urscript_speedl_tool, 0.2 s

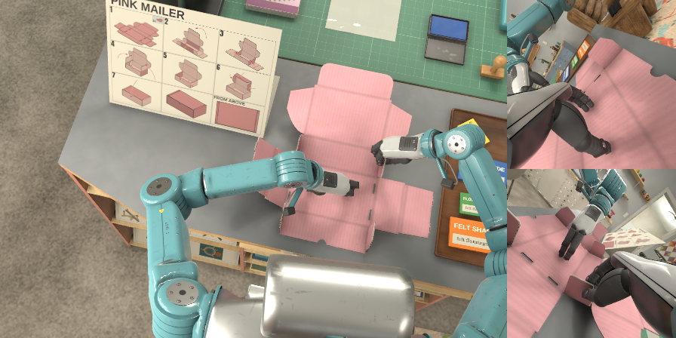R 330 1219 518, -10 99 12, -97 -13 22, 0, tips 15 39 124, 22 51 125, 5 52 125. L 200 1265 456, 3 98 22, -100 2 4, 72, tips 13 -2 124, 21 -89 125, 4 -89 125. Base. Camera 1283, 1 93 38, 100 -1 0

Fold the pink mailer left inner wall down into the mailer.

speedl(in_tool([0.064, -0.001, -0.007, 0.00, -0.38, 0.00]), a=5) # right
rq_move(255) # right
set_thumb([0.000, 0.000, 0.000]) # right
set_index([0.000, 0.000, 0.000]) # right
set_middle([0.000, 0.000, 0.000]) # right
speedl(in_tool([0.000, 0.000, 0.000, 0.00, 0.00, 0.00]), a=5) # left
rq_move(74) # left
set_thumb([0.000, 0.000, 0.000]) # left
set_index([0.000, 0.000, 0.000]) # left
set_middle([0.000, 0.000, 0.000]) # left
set_base([0.000, 0.000, 0.00])
